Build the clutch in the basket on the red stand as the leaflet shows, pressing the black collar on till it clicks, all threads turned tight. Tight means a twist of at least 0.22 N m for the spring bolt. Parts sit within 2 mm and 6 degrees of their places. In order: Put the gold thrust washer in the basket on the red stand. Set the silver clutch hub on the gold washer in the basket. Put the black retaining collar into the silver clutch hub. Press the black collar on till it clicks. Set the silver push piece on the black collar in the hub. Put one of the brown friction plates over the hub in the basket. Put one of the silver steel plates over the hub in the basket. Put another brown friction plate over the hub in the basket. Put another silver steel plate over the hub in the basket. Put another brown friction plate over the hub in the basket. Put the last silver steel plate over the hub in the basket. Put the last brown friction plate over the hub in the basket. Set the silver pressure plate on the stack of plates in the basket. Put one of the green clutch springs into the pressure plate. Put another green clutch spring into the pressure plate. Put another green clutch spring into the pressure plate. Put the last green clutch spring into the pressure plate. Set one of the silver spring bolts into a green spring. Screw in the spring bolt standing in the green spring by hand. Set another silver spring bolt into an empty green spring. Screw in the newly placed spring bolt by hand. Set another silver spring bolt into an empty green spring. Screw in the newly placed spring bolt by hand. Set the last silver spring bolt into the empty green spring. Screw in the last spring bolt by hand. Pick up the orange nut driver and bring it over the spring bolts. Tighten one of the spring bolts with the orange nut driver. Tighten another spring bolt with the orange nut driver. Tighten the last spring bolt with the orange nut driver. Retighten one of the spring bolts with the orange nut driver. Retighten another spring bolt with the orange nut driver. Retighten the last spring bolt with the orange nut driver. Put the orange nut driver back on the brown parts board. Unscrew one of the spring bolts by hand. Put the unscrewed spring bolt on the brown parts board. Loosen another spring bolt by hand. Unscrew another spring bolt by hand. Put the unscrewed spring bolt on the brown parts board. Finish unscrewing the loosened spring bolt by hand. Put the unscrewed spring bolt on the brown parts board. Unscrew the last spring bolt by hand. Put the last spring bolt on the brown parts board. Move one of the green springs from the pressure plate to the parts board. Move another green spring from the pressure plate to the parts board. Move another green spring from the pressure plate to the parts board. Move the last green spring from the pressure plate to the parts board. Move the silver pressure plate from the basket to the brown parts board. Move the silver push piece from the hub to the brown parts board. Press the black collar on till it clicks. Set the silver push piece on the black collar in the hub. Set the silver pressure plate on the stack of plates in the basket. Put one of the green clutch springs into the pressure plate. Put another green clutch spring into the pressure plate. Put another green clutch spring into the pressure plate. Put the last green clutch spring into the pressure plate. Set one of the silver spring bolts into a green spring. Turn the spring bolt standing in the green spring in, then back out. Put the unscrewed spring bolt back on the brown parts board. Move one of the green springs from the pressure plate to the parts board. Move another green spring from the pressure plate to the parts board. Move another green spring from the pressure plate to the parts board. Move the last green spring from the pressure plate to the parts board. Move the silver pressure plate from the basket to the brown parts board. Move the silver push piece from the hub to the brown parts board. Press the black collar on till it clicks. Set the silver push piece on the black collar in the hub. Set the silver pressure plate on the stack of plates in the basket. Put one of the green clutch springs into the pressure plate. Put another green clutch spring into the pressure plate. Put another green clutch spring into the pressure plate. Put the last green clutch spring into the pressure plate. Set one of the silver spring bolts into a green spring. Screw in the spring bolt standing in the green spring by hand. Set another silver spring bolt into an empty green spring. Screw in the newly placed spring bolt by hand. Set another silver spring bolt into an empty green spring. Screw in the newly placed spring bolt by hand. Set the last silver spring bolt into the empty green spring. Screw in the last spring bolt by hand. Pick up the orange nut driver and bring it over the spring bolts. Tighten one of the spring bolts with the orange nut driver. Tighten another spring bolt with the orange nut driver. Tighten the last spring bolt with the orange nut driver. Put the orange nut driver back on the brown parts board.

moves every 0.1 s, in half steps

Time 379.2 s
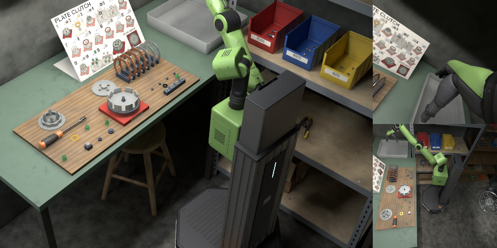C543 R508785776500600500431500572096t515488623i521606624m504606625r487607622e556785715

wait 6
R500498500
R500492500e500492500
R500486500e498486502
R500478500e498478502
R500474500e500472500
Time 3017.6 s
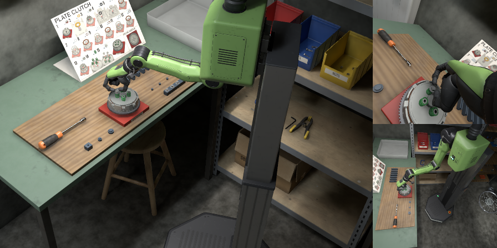C543 R445832657500600500408500539003t512533606i524559608m507544570r490541561e539789635

Rt508498500i493502500
Rt505501500i496498500
Rt502505499i500493499
Rt500508498i501490498
Rt498507498i501492497
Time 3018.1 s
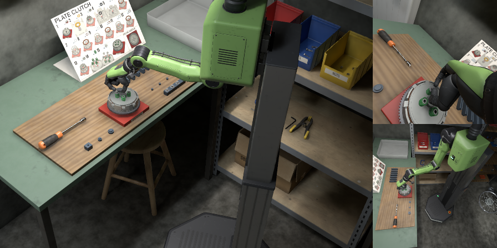C543 R445832657500600500408500539000t518535606i519555608m507544570r490541561e539789635

hold
Rt499504499
Rt499502499i502495497
Rt498502500i502495498
Rt498502500
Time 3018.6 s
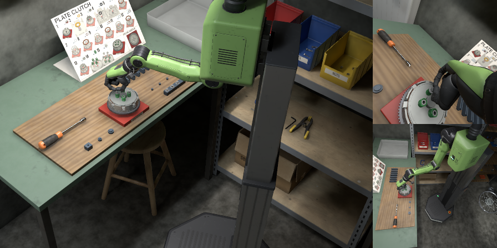C543 R444832657500600500408500539000t516541604i521552607m507544570r490541561e539789635

Rt498503500
Ri500495497
Rt499503499
Rt496495502i504500501
Rt494493502i505503501
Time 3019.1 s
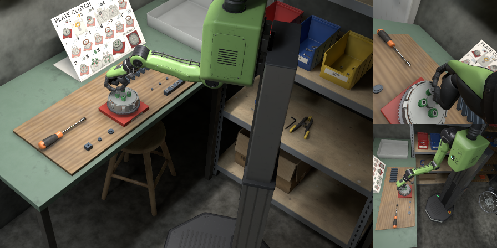C543 R444832657500600500408500539000t512541605i524552608m507544570r490541561e539789635

Rt494492502i505504501
Rt498494501i502504500
Rt503496501i497505500
Rt508497500i493504500
Rt509498500i491503500
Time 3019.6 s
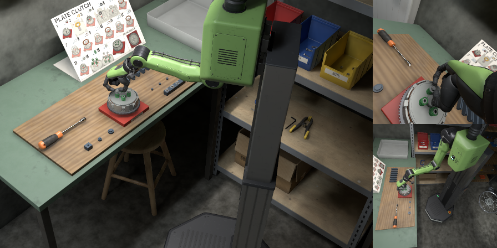C543 R445832657500600500408500539004t514533606i522559608m507544570r490541561e540789635

Rt507500499i495500499
Rt503503499i498495498
Rt501507498i501491497
Rt500508498i501491498
Rt498506498i501493498
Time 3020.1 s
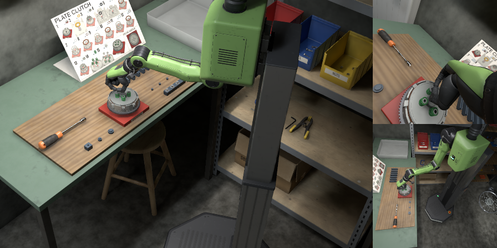C543 R445832657500600500408500539000t519539605i519551606m507544570r490541561e539789635

hold
Rt498502499i501497499
Rt498503499
Ri502497499
Rt498504499
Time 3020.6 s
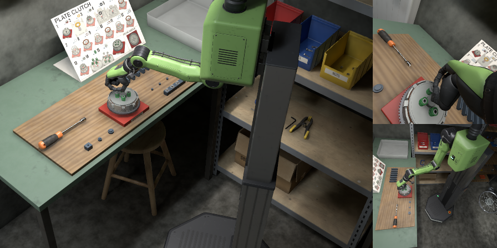C543 R445832657500600500408500539000t516540605i521550606m507544570r490541561e539789635

Rt498504499i501497499
Rt498504499i500497499
Rt499504499
Rt495495502i504504502
Rt494493502i505507502
Rt496493501
